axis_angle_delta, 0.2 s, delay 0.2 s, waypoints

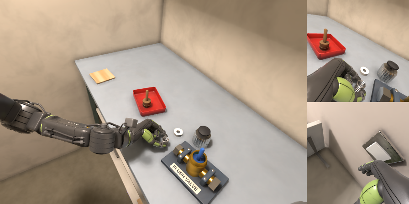R 589 -227 1211, 90 42 -7, 43 -87 25, 96, tips 15 -12 123, 21 106 124, 4 106 125, -13 107 122, -28 104 102. L 517 108 847, 67 -49 -56, -59 -81 0, 11, tips 15 -28 124, 15 -64 126, 7 -43 74, -10 -41 66, -21 -39 59. Camera 290 -188 1359, 37 64 -67, 89 -46 6

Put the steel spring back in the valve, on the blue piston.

right position: 0.0 0.0 0.0
left position: 0.0 0.0 0.0; rotation: -0.07 -0.13 -0.99 0.5; gripper: 0.0; thumb: 0.1 -0.6 -0.2; index: 0.1 0.8 -0.3; middle: 0.0 0.0 -0.3; ring: 0.0 0.0 -0.3; little: 0.0 0.0 -0.3
